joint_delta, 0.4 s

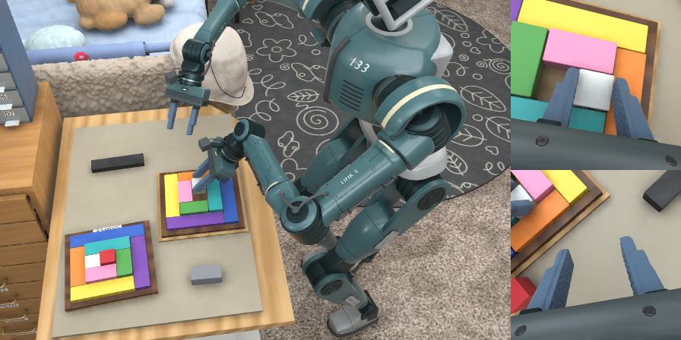R joints 65 66 -81 113 -102 43 -4, 484 -201 104, 41 47 -78, 76 -65 0, 48. L joints 62 13 -91 101 -158 81 82, 478 -44 54, 64 -12 -76, -19 -98 -1, 34. Torso joints 339. Base. Camera 638 885 1163, -21 -62 -75, -95 32 0

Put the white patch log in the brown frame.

R500500500499500500500500 L495500497495495494501466 B500500500
